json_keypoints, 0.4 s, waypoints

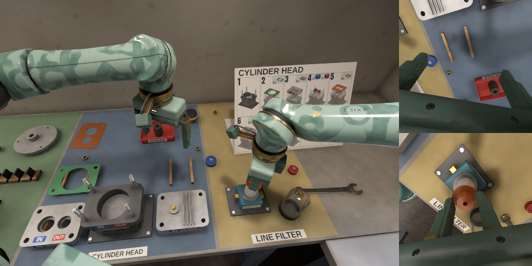R 421 -27 124, 0 0 -100, 100 -6 1, 34. L 421 223 203, 0 0 -100, 6 100 0, 110. Base. Head 19 47. Camera 125 26 584, 65 22 -73, 33 -95 0
{"right": {"points": [420.2, -26.0, 244.2, 393.9, -24.9, 124.1, 447.6, -28.2, 124.4]}, "left": {"points": [421.8, 223.3, 323.2, 425.5, 287.7, 202.9, 417.5, 158.0, 203.4]}, "base": [0.0, 0.0, 0.000], "head": [0.333, 0.819]}

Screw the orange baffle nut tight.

{"right": {"points": [420.8, -25.7, 243.8, 411.3, -25.8, 123.7, 431.2, -27.1, 123.8]}, "base": [0.2, 0.1, 0.000], "head": [0.331, 0.818]}
